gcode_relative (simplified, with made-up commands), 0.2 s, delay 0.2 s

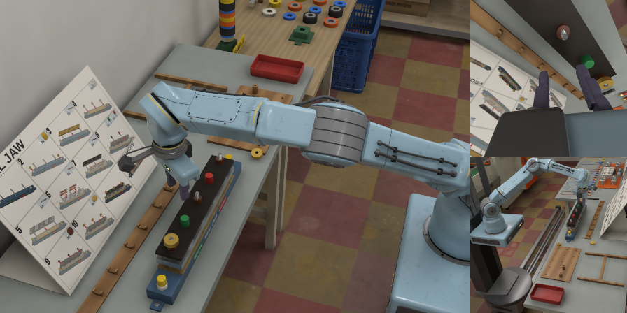R 663 181 143, 0 0 -100, -83 56 0, 38. Base. Camera 238 988 1003, 25 -71 -66, -94 -33 0

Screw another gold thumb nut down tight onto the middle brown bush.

G91 G1 X18.3 Y-39.0 Z-14.8 A0.1 B0.0 C20.5 S38.3
